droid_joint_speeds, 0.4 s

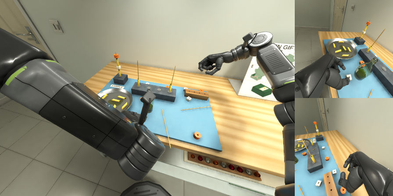R joints 96 55 -58 53 112 -86 -11, 594 -387 135, -20 51 -84, 93 38 1, 6, tips 18 32 107, 18 62 108, 6 44 74, -10 40 66, -21 39 60. L joints 136 1 -111 132 70 -91 -151, 405 -21 69, 58 -46 -68, -52 -84 12, 15, tips 15 -26 125, 15 -68 125, 6 -43 74, -10 -40 66, -22 -39 59. Torso joints 182. Base. Head -8 35. Camera 163 -15 407, 71 -11 -70, -14 -99 2

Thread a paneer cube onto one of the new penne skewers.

[0.00, 0.00, 0.00, 0.00, 0.00, 0.00, 0.00, 0.94, 0.000, 0.000, 0.000, 0.000, 0.000, 0.000, 0.000, 0.000, 0.000, 0.000, 0.000, 0.000, 0.000, 0.000, 0.000, -0.06, -0.11, -0.06, 0.02, -0.10, -0.10, -0.17, 0.84, 0.000, 0.000, 0.000, 0.000, 0.000, 0.000, 0.000, 0.000, 0.000, 0.000, 0.000, 0.000, 0.000, 0.000, 0.000, 0.001, 0.000, 0.000, 0.000, 0.00, 0.00]
